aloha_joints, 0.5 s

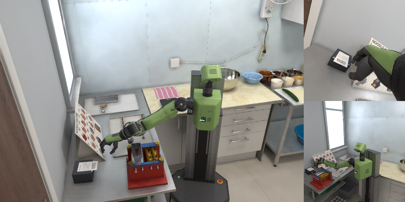R joints 32 57 103 -110 60, 478 -584 987, 12 -34 -93, 15 -92 36, 32, tips 15 23 124, 24 71 125, 6 70 125, -10 40 66. Torso joints 564. Base. Camera 1561 -91 1973, -86 -17 -49, -17 98 -3
[0.560, 0.988, 1.798, -1.919, 1.050, 0.33, 0.015, 0.023, 0.124, 0.024, 0.071, 0.125, 0.006, 0.070, 0.125, -0.010, 0.040, 0.066, 0.564, 0.000, 0.000, 0.000]

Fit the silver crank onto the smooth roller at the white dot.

[0.558, 0.991, 1.797, -1.917, 1.050, 0.33, 0.015, 0.024, 0.123, 0.024, 0.071, 0.125, 0.006, 0.070, 0.125, -0.010, 0.041, 0.066, 0.564, 0.009, -0.001, -0.124]
